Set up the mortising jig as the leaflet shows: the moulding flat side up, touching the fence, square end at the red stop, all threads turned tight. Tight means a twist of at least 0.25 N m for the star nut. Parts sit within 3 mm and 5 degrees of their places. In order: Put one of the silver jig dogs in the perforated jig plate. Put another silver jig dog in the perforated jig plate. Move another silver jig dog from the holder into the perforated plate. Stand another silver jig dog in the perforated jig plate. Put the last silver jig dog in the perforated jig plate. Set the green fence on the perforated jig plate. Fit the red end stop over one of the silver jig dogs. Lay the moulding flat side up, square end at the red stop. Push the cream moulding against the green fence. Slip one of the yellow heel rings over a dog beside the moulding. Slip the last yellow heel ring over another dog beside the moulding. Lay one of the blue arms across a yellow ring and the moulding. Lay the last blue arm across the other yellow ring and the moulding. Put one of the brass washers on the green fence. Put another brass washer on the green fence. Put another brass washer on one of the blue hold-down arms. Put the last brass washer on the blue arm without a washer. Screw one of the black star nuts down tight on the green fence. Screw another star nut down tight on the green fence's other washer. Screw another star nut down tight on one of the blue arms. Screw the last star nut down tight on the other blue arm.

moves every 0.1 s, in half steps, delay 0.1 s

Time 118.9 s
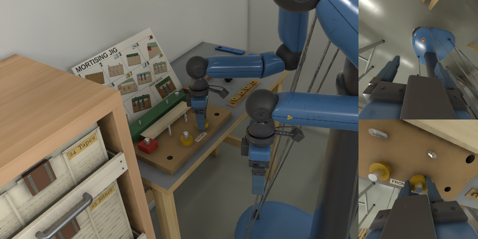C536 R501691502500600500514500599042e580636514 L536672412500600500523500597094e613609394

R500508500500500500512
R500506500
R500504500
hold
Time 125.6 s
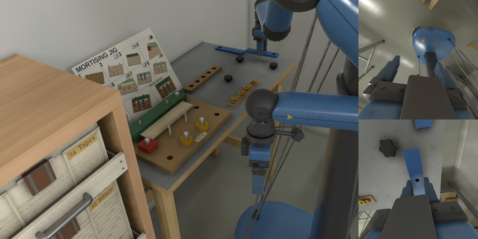C536 R580690633500600500557500582032e577627554 L536672412500600500523500597094e613609394

R432472408
R428476402
R426480400498502501500
R425484401
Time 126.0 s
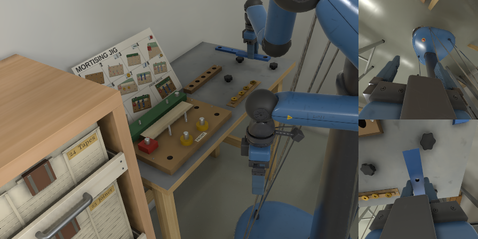C536 R565684613501600501558499581032e573634536 L535672412500600500523500597094e613609394

R426486403
R426488403
R425488401
R425490401498502501500
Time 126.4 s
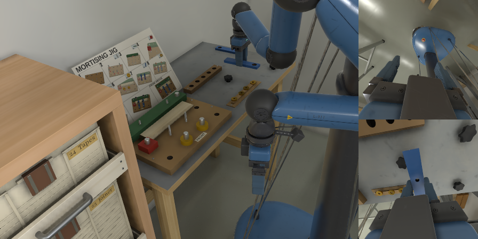C536 R549681591501600500559499581032e573637518 L536672412500600500523500597094e613609394

R426492400
R426492403
R426492403
R425494401
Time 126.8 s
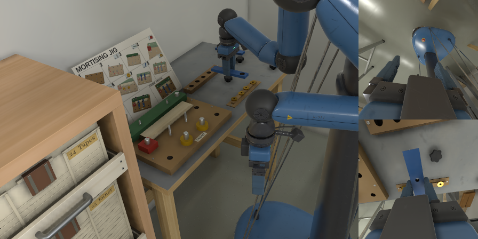C536 R533679570501600500559499580032e579636508 L536672412500600500523500597094e613609394

R425494401498502501500
R423494402
R425496401
R425496401
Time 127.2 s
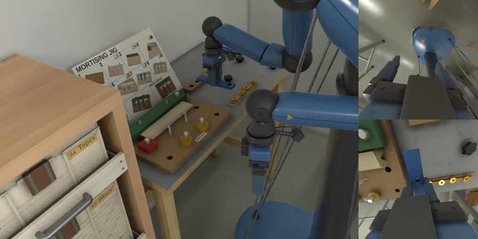C536 R516677548501600501560499580032e583636508 L536672412500600500523500597094e613609394

R422496401
R422498401498502501500
R424500400
R424500400
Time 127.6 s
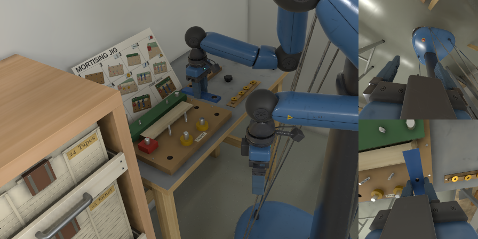C536 R500677527501600501561499579032e578637513 L536672412500600500523500597094e613609394

R422502401
R422506401498502501500
R426508403
R435510416
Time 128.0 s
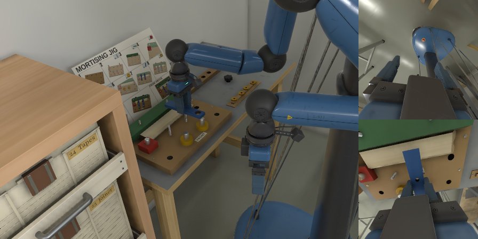C536 R484678505501600500561499579032e564636513 L535672412500600500523500597094e613609394

R448510431
R465510456
R482508478
R493504493
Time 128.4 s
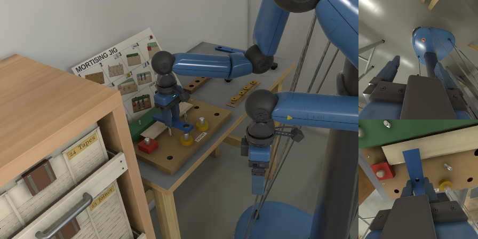C536 R475680493501600500561500579032e552634509 L535672412500600500523500597094e613609394

hold
hold
hold
R499500498
R500504500
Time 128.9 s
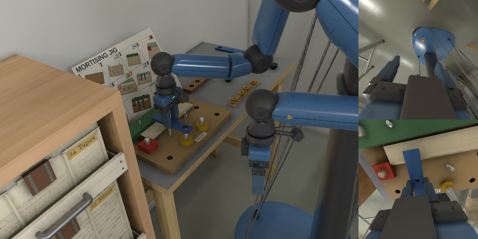C536 R474680493500600500561500579032e552634509 L536672412500600500523500597094e613609394

R502508499
R502508499
R500508500
R500508500
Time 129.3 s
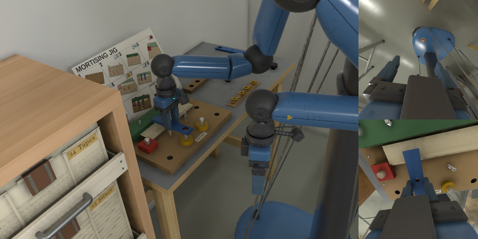C536 R474682492500600500561500579032e552634509 L535672412500600500523500597094e613609394

R501508502
R500508500
R500508500
R500508500
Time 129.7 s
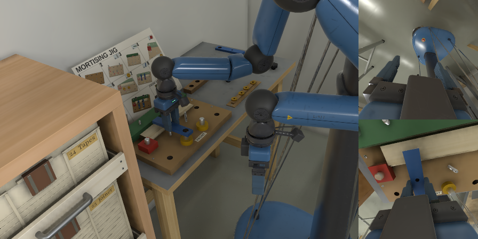C536 R475684492500600500561500579032e552634509 L535672412500600500523500597094e613609394

R500508500
R500508500
R500508500
R502508499
